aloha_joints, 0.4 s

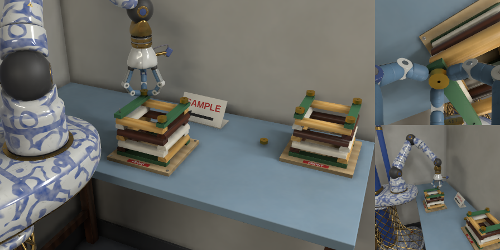R joints -52 34 -61 121 41 49 104, 439 16 947, -1 0 -100, -74 -68 0, 25, tips 0 -21 131, 18 11 132, -17 9 132. Torso joints 563. Base. Camera -430 -826 1463, 70 55 -46, 61 -79 0
[-0.910, 0.599, -1.066, 2.115, 0.714, 0.855, 1.809, 0.18, 0.000, -0.021, 0.131, 0.018, 0.011, 0.132, -0.017, 0.009, 0.132, 0.563, 0.000, 0.000, 0.000]

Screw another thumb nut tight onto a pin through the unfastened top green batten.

[-0.739, 0.470, -0.829, 2.116, 0.504, 0.765, 1.016, 0.20, 0.000, -0.022, 0.132, 0.020, 0.011, 0.132, -0.019, 0.010, 0.132, 0.563, 0.000, 0.000, 0.000]
